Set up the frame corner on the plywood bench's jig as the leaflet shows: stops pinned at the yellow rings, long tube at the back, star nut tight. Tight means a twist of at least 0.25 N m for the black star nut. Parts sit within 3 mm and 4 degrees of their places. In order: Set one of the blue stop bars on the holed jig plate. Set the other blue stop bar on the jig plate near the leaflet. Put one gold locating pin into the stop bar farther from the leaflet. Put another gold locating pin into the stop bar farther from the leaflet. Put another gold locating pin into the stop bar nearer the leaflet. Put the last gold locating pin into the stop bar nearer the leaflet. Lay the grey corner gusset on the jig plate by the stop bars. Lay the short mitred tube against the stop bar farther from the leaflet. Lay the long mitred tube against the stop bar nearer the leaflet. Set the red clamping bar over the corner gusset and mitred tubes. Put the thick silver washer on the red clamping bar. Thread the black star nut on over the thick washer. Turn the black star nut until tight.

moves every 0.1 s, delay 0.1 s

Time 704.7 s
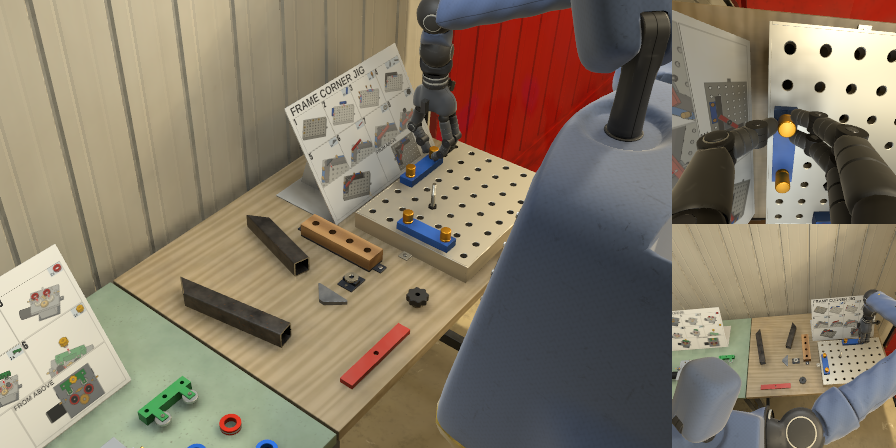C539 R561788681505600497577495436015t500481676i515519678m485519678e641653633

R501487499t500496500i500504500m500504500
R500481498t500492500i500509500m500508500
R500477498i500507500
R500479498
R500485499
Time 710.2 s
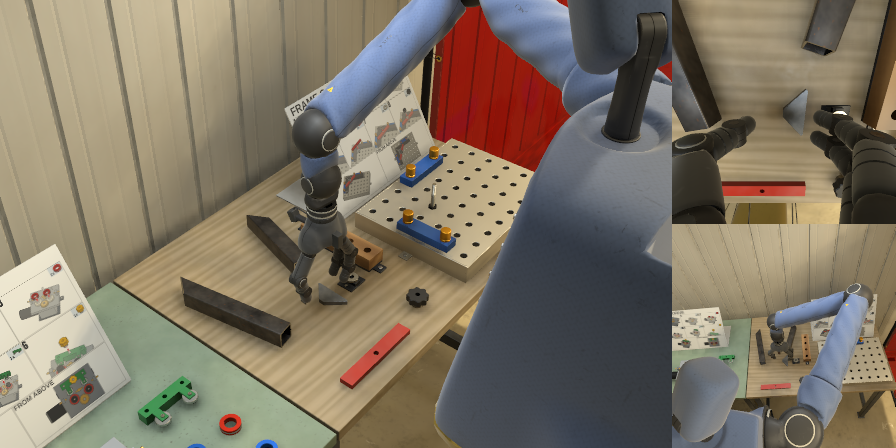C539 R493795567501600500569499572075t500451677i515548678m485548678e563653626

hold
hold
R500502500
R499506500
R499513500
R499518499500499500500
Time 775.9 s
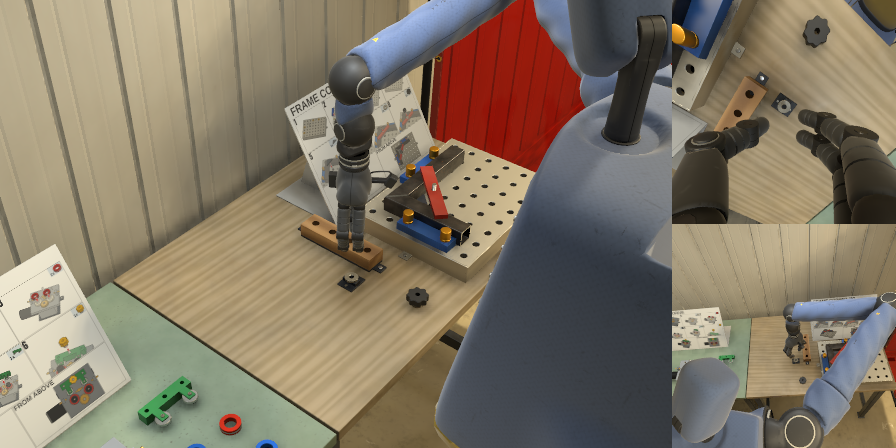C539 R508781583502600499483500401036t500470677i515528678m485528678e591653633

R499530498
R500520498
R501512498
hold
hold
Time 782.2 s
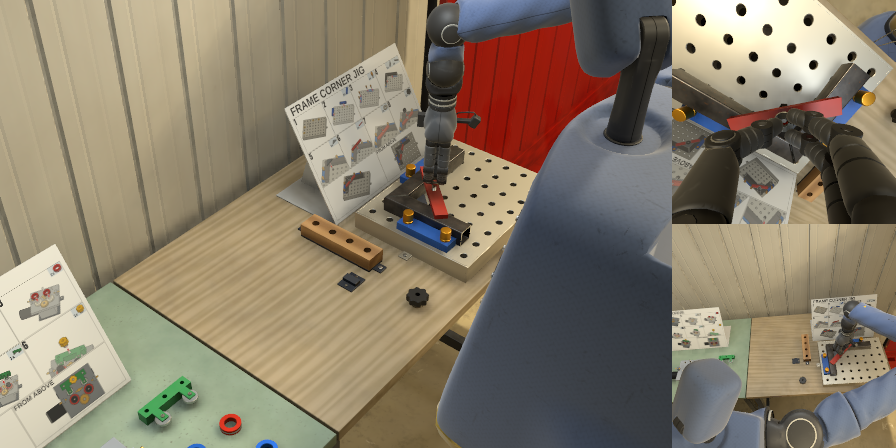C539 R557775635501600500483500402003t500487676i515513678m485512678e658654628

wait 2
R499500499
R499501499
R499503499
R500504498
R500504498
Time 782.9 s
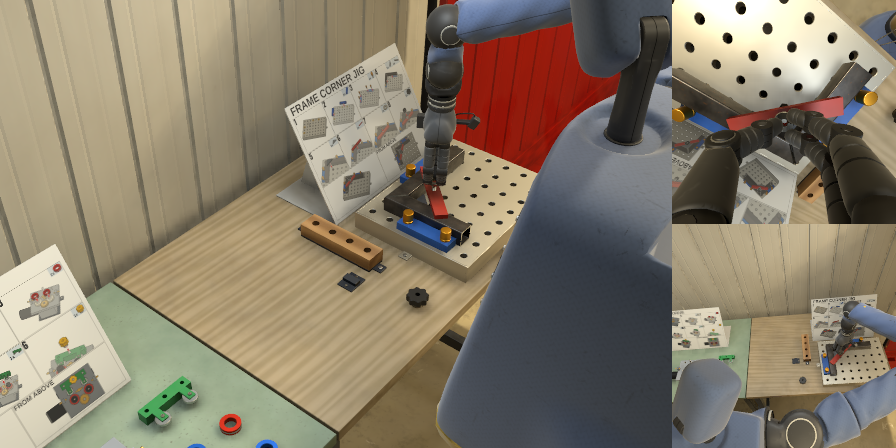C539 R556776636501600500483500402003t500487676i515513678m485512678e657654629

R500503498e499499500
R500503499
R500502499
R500502498
R500501498
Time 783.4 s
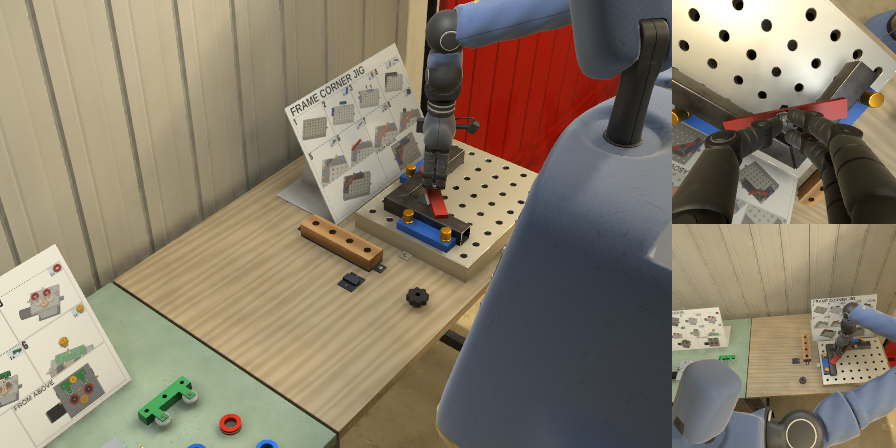C539 R556778636501600500483500402003t500487676i515513678m485512678e656654629

hold
hold
Rt500506497i500495498m500495498
R500498498t500491500i500509500m500509500
Rt500475500i500523500m500522500
R500497498t500476501i500526500m500530500
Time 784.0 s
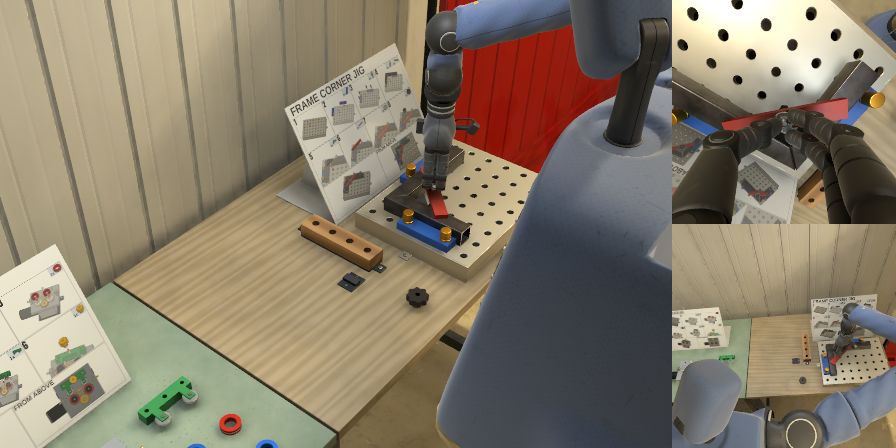C539 R556779636501600500483500401009t500484676i515516678m485515678e656654629

R500493499t500477500i500522500
R500488498500499500500
R499484492500496500500i500506500
R498481485500493500500
R495483475500487500500
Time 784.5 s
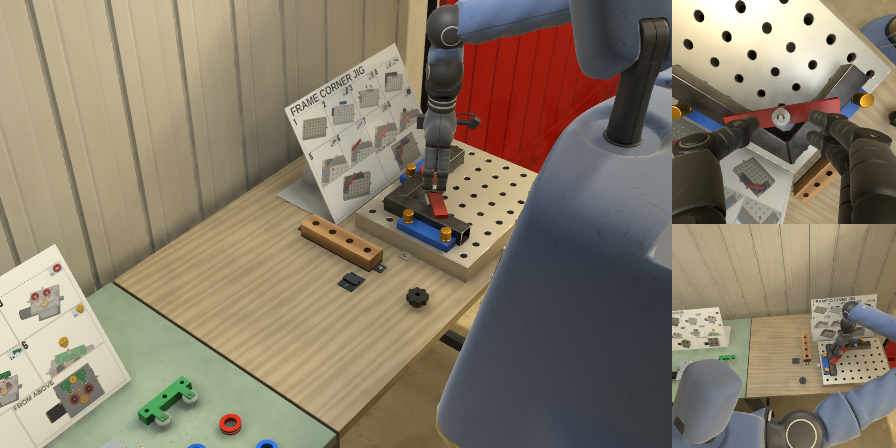C539 R556773633501600500488500401063t500456676i515542678m485542678e657653628

R494488465500481499500
R492494454500475499500e487494503
R490498446500471500500e483494504
R489499442500469500500e478496505
R489501440499468500500e472497506
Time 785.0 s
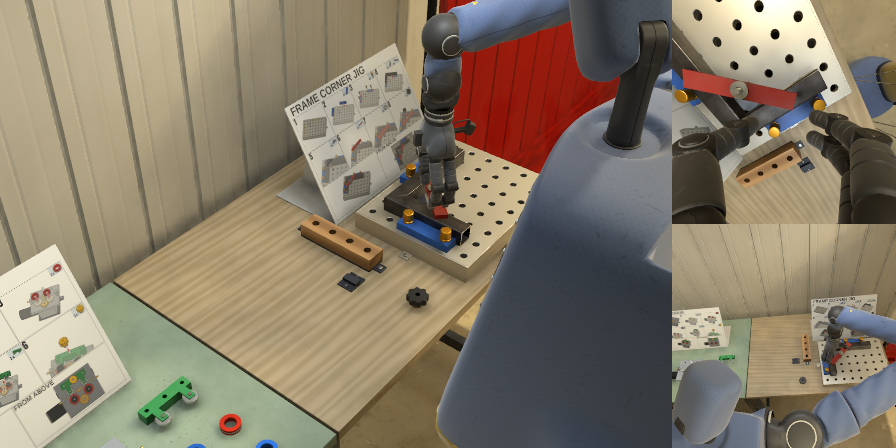C539 R551770609501600501535501406064t500456676i515542678m485542678e649649630

R490508440499468500500e469500507
R489514441499468500500
R490525442499468500500
R490531445499470500500
R491532453499475500500e454518504
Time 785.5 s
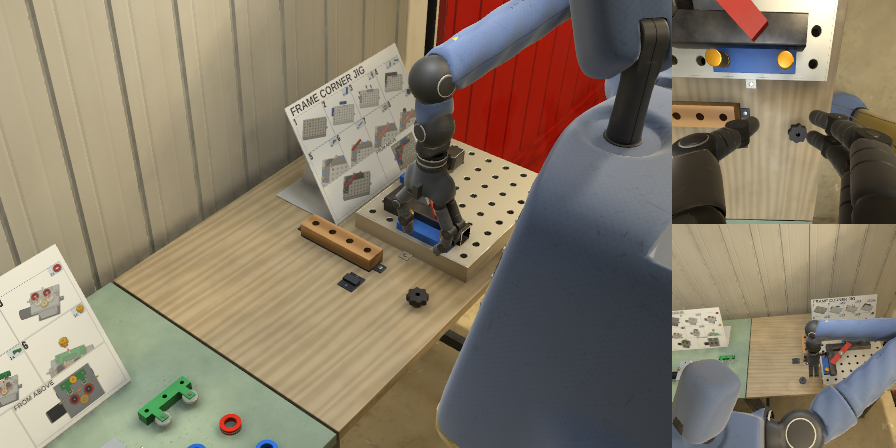C539 R545781578501600501581499442064t500456676i515542678m485542678e623653635

R493529462499480500500
R496520474499486501500
R498511484499492501500
R500504491
R500501496500499500500
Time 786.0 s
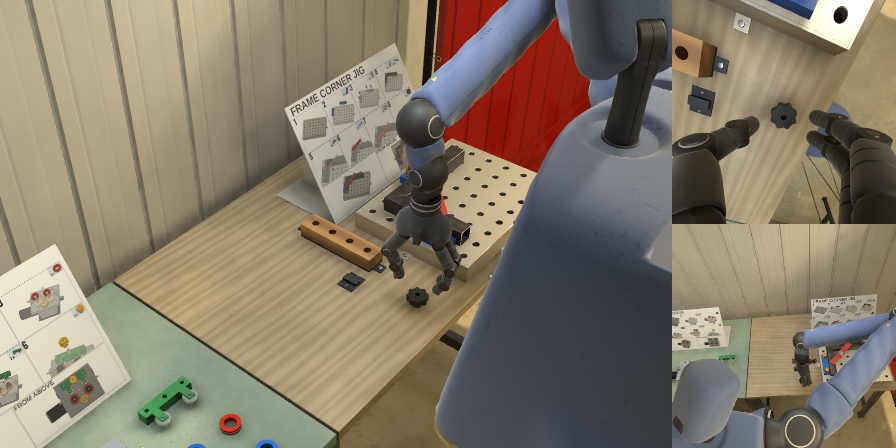C539 R542791566501600500592499462064t500456676i515542678m485542678e609659635

hold
hold
hold
R500500499
R499503499
R499508499
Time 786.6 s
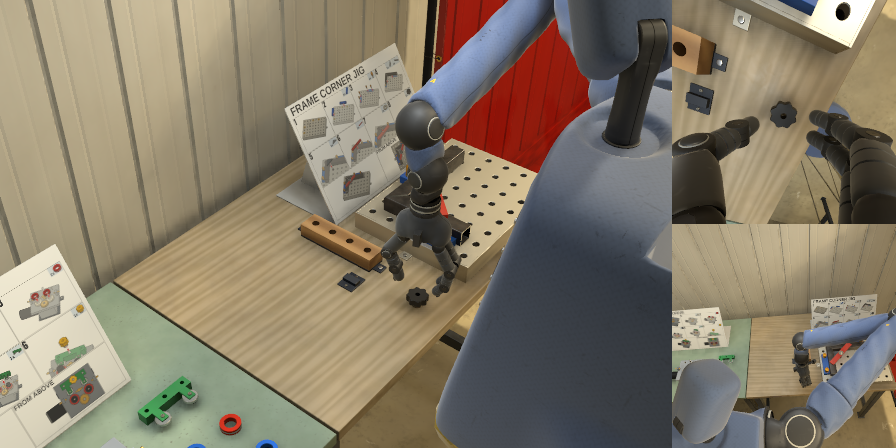C539 R542791566501600500593499462064t500456676i515542678m485542678e608660635

R499512499
R499515500
R499516499e503510500
R499514498500501501500e502509500
R499511499500501501500
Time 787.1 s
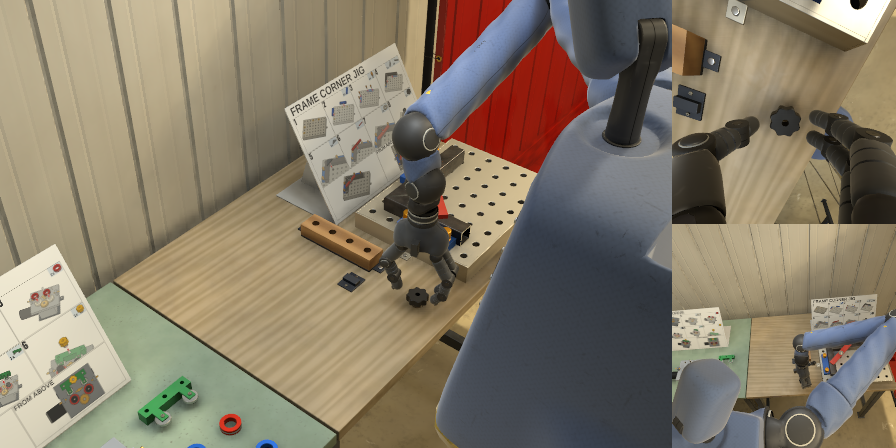C539 R542799566502600500593499462064t500456676i515542678m485542678e607664635

R501507498
R500501499
hold
hold
hold
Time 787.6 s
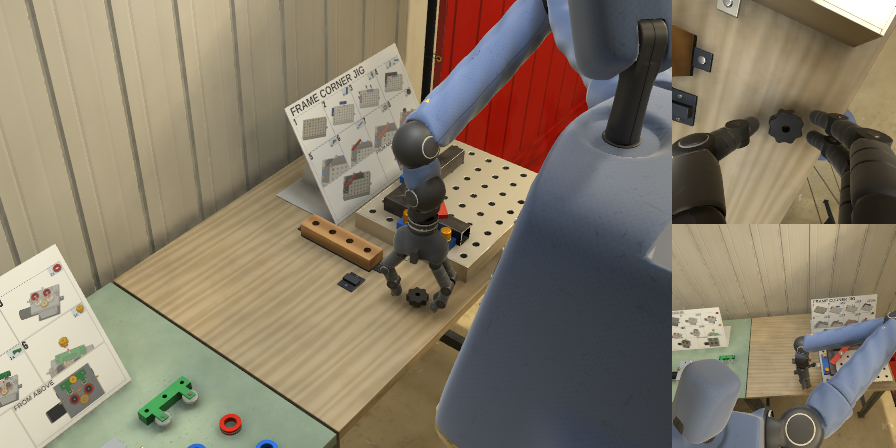C539 R542803566501600500592499462064t500456676i515542678m485542678e607666635

Rt500508500i500492500m500492500
Rt500512500i500488500m500488500
Rt500512500i500488500m500488500
Rt500512500i500488500m500488500
Rt500502500i500499500m500499500
Rt500505499i500496499m500496499
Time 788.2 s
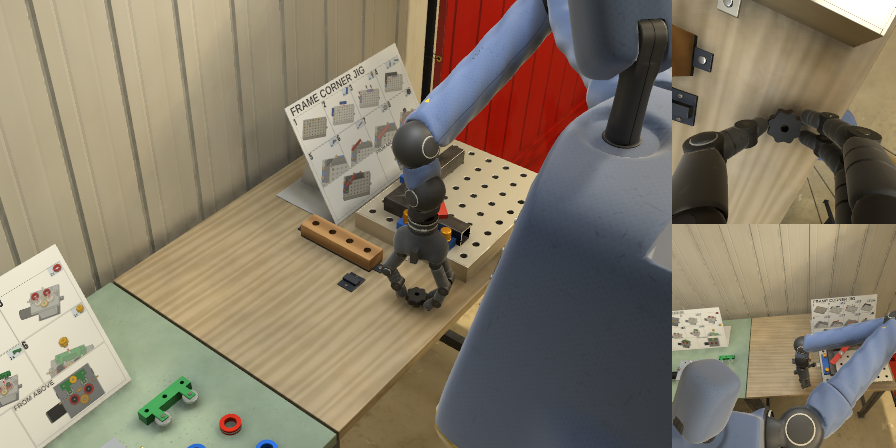C539 R542802566501600500592499462039t500469677i515530679m485530678e607666635

Rt500511496i500493497m500492497
Rt500514495i500489497m500489497
R500496499i500490497
R500492500500499500500t500514496i500488497m500488497
R501484504500496500500
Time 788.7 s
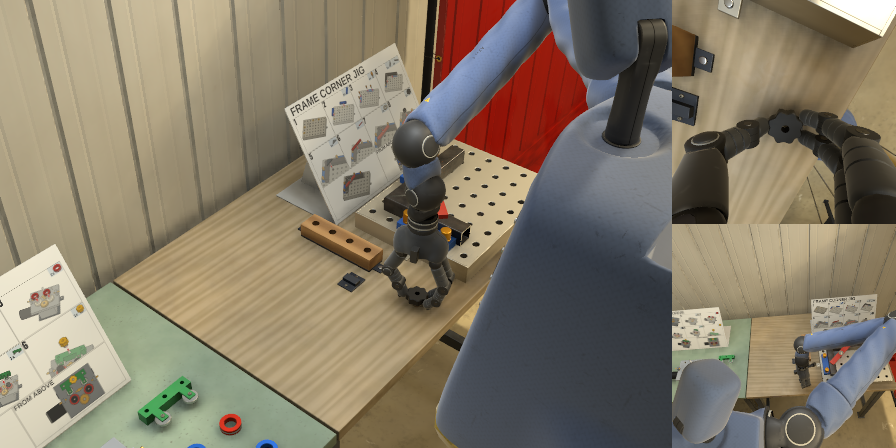C539 R542802566501600500592499462037t500470676i515529678m485530678e607666635

R503474511500491500500
R505465520500485500500i500489497e533475500
R507459530500480499500e542471499
R509456538501474499500e550473497
R510455544501470500500e553476493
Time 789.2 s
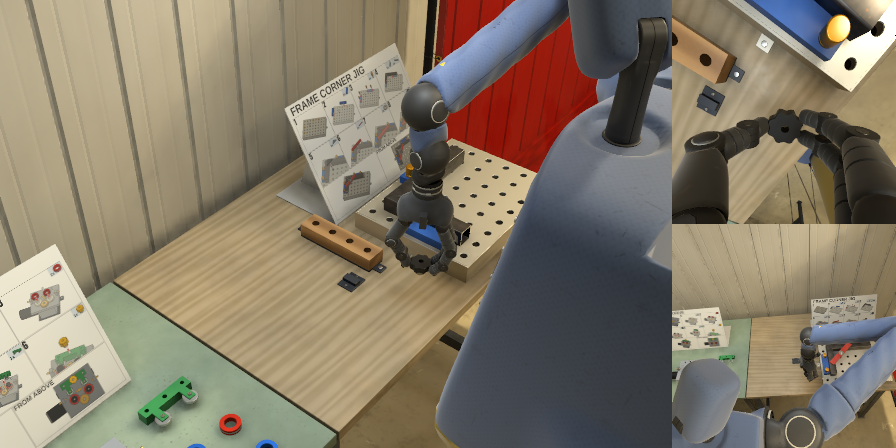C539 R545783580501600500600499493036t500470676i515529678m485529678e625653635

R510458548500468500500
R510464549500467499500
R510474549501466499500
R509484549501466500500e531497492
R509491549501467500500
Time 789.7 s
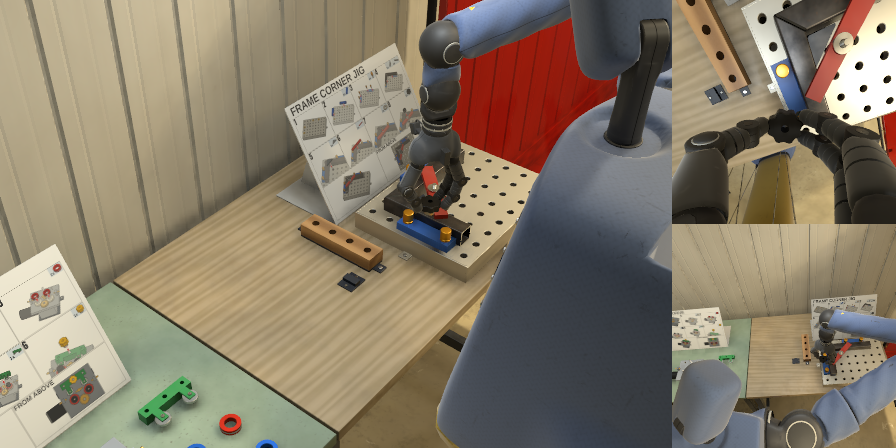C539 R550767604500600499589500546036t500470676i515529678m485529678e646647631

R509495549501467500500
R510499546502468499500
R509503542502471499500
R507506534501476500500e507503498
R505510526501482500500e505501499
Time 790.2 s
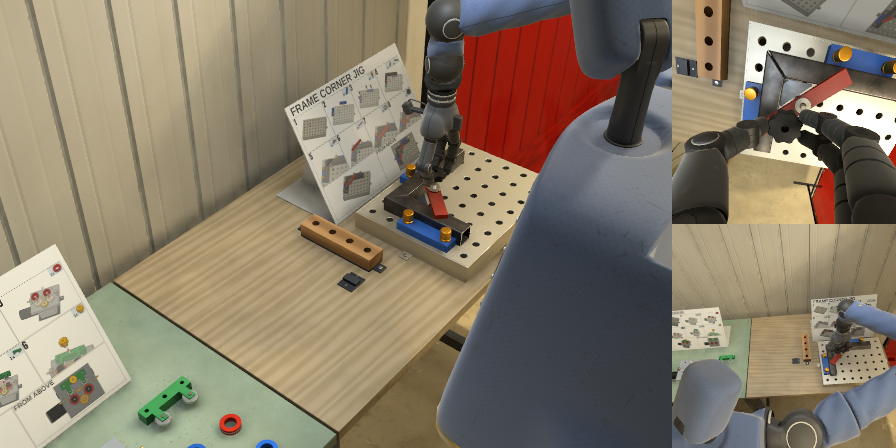C539 R556768630501600499546501589036t500470676i515529678m485529678e657648628

R504510516501488500500e501504500
R502510507501494500500e500505501
R500506501
R500502499
R501499498501500500500
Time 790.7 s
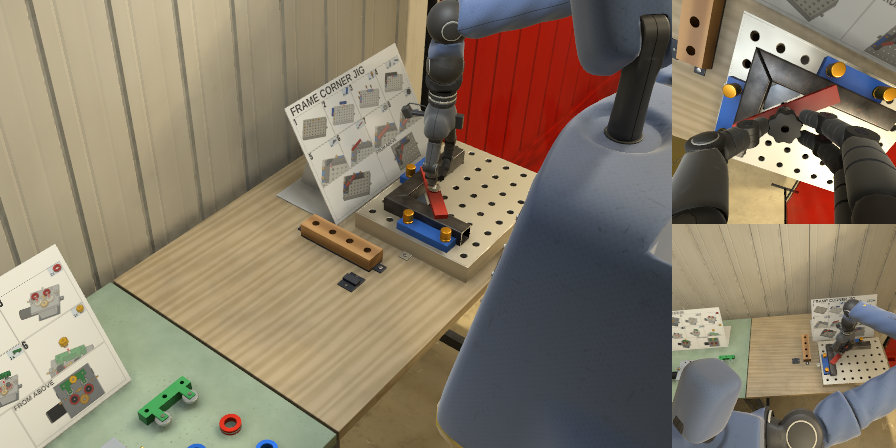C539 R557773635501600499535500594036t500470676i515529678m485529678e656649628

hold
R500498499
hold
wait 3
R499499498
R499501498
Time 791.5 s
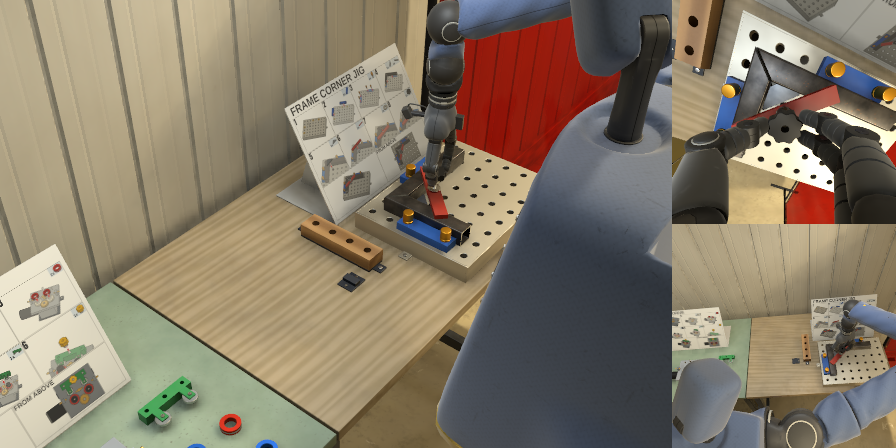C539 R557773636501600500535500594036t500470676i515529678m485529678e656649628

R499502498
R500503498
R500503498
R500502499
R500501499
